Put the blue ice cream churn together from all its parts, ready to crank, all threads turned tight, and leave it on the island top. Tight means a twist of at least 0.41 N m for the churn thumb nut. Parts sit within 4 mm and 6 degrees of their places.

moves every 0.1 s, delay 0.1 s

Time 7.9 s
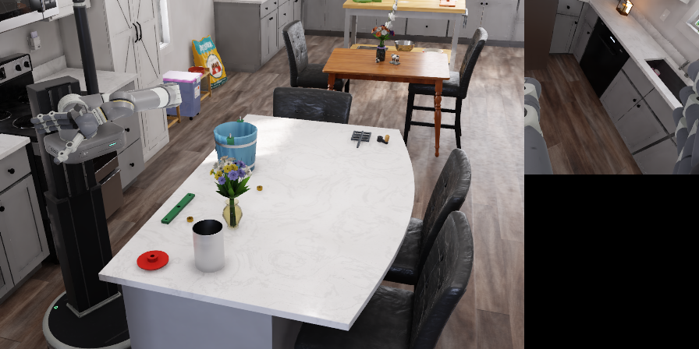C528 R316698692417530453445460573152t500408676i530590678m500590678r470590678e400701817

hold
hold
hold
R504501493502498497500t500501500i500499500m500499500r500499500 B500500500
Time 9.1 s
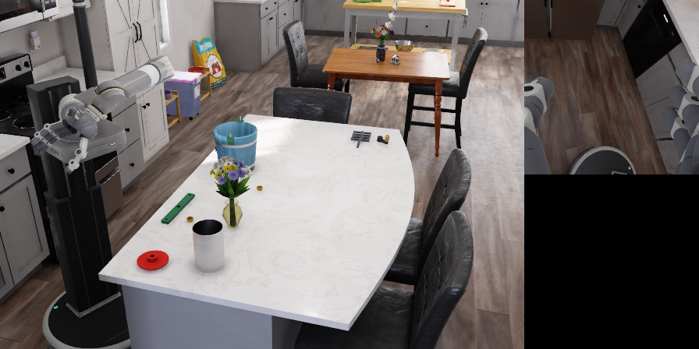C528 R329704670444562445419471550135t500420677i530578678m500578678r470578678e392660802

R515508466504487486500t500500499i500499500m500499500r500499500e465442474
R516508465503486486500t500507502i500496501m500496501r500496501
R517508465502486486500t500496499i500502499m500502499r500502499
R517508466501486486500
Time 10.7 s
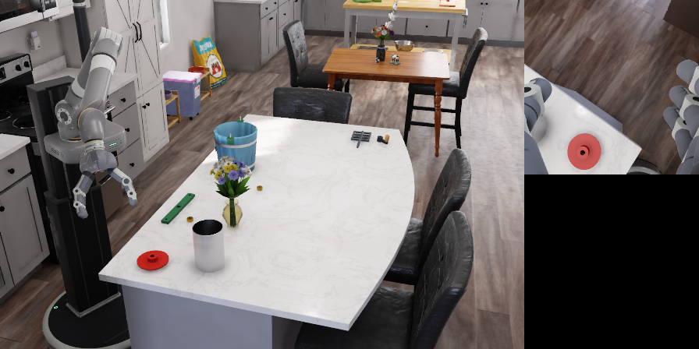C528 R385726626524580445405509472135t500420676i530578678m500578678r470578678e364633756

R549514519507488509500
R547513523508488510500
R545513526510489511500
R543512528511489511500
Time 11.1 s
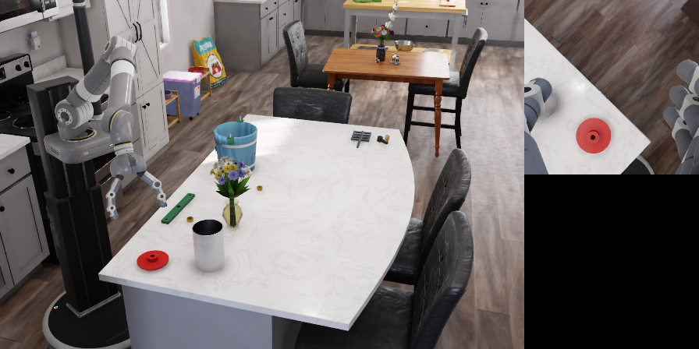C528 R406732636521588458411500455135t500420676i530578678m500578678r470578678e374642757

R542511530511489510500
R542511530512489509500
R542511530512488509500
R541512529513488508500e514527487
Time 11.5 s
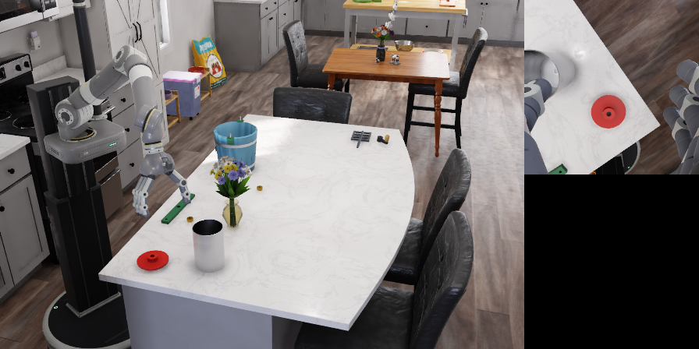C528 R424737650511596476420495440135t500420676i530578678m500578678r470578678e381651755

R541512530513488508500
R539516528512488507500
R534519524511490505500
R522522515508494503500
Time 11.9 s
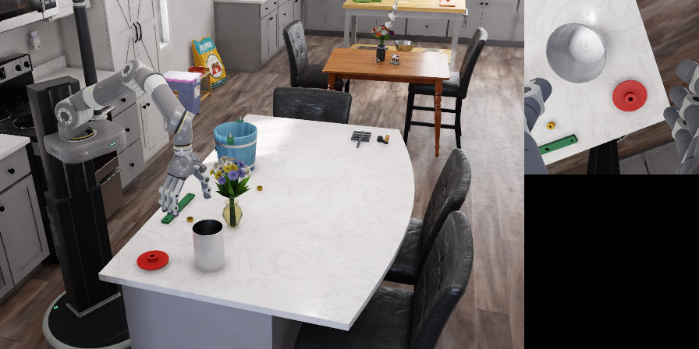C528 R441743663502600495432497427135t500420676i530578678m500578678r470578678e387665748

R509522506504497501500
R502514502
R499504500
hold
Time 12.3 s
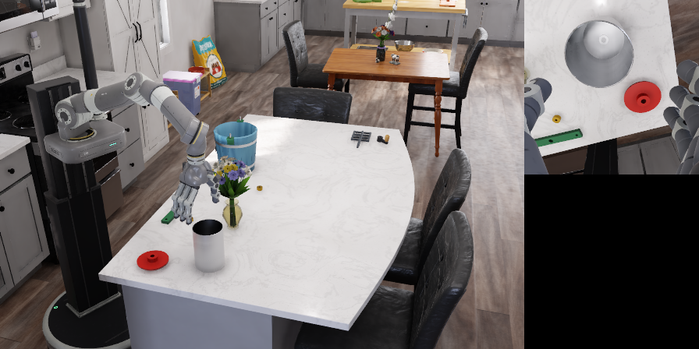C528 R445751666499600500436500424135t500420676i530578678m500578678r470578678e388670745

hold
R510502502
R518506504
R515517503
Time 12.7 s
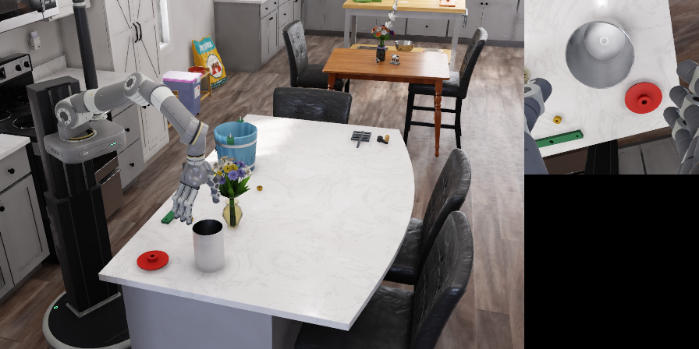C528 R448751667500600500435500424135t500420676i530578678m500578678r470578678e389673744

R506526501
R501530500
R500531500
R500531500
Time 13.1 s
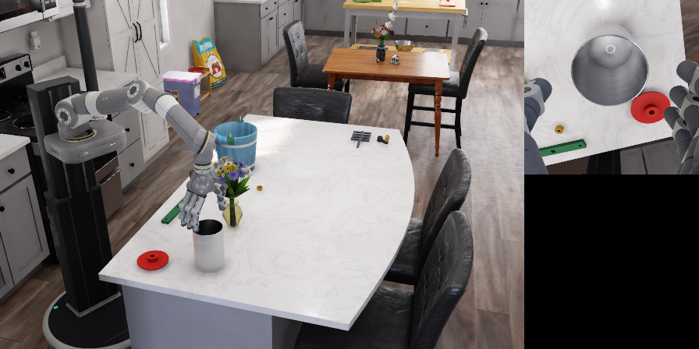C528 R451763668499600501435500424135t500420676i530578678m500578678r470578678e390679743

R500529500
R500522500
R499515500499500499500
R499508500
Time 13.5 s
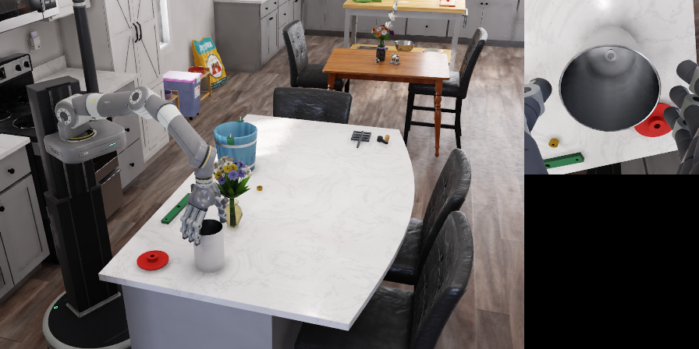C528 R451774668500600500435500424135t500420676i530578678m500578678r470578678e391683743

hold
hold
R501499499
R501498499t500505500i500496500m500496500r500496500
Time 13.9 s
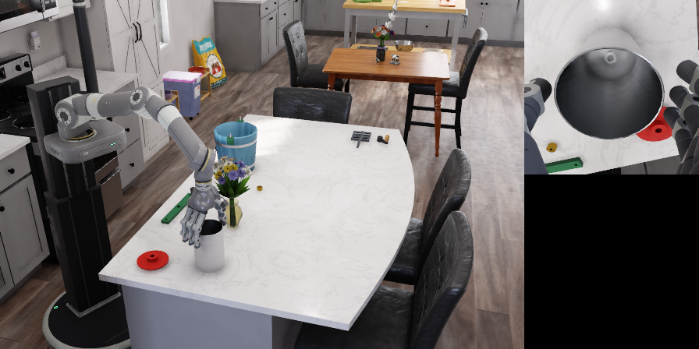C528 R451775668500600500435500424135t500420676i530578678m500578678r470578678e392683743

Rt500513500i500488500m500488500r500488500
Ri500488500m500488500r500488500
Ri500488500m500488500r500488500
Rt500505500i500488500m500488500r500488500
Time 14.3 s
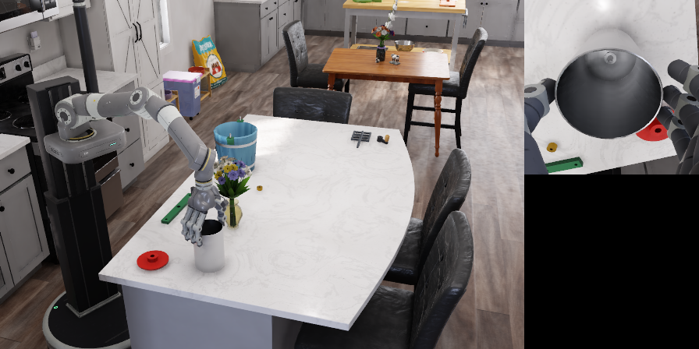C528 R451775667500600500435500424111t500431676i530565678m500565678r470565678e391683743

Rt500504500i500488500m500488500r500488500
R500500500t500495500i500501500m500499500r500501500
Rt500506501i500498500m500495500r500498500
R501500501t500520501i500493500m500490500r500493500
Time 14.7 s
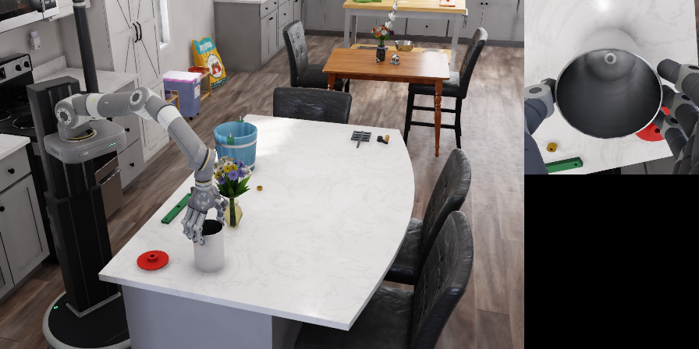C528 R451775667500600500435500424107t500431676i530558678m500561678r470558678e391683743

Rt500530500i500486500m500484500r500486500
Rm500482500
Rt500532497i500483499m500473499r500482499
Rm500473498r500482498
Ri500483498m500473498
hold
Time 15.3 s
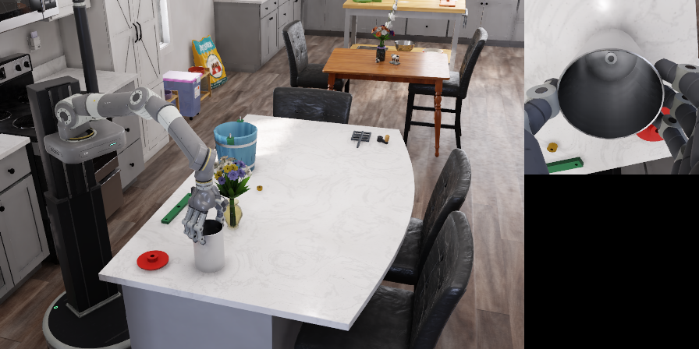C528 R451775668500600500435500424102t500435676i530553678m500560678r470553678e392683743

R499498500
R499488500
R499476501500499500500
R495463507500496500500e498477511
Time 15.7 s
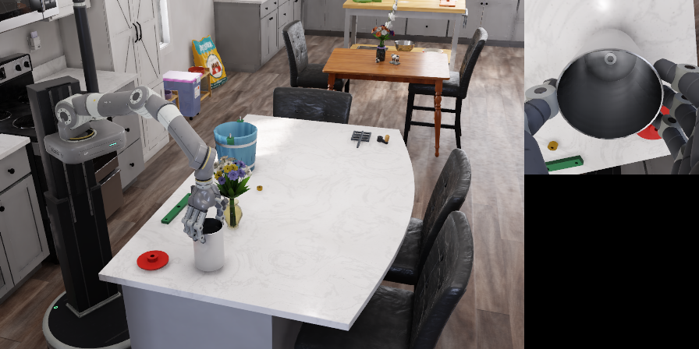C528 R451771668500600500436500423102t500435676i530552678m500560678r470553678e391680744

R490454512500493500500e497467517
R487449515500492500500t500533497i500487499e494461519
R486449516501491500500
R485450516501490501500
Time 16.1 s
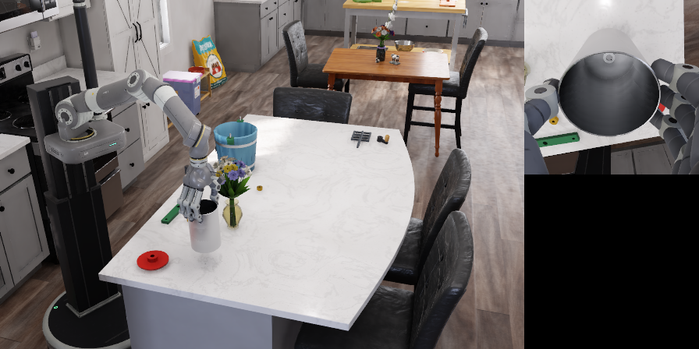C528 R446750673501600500445500416101t500435676i530549678m500560678r470554678e388664752

R485449516500490501500i500490499
R486449517500490501500
R486449517501491501500
R486450516501491501500
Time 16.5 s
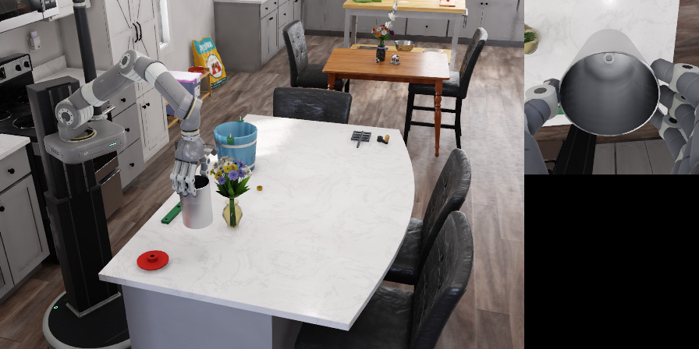C528 R440729681501600499458500409101t500435676i530549678m500560678r470554678e381648760

R486450515501490501500
R486450518501490501500
R487451521501490500500
R489454526500489500500e481477518
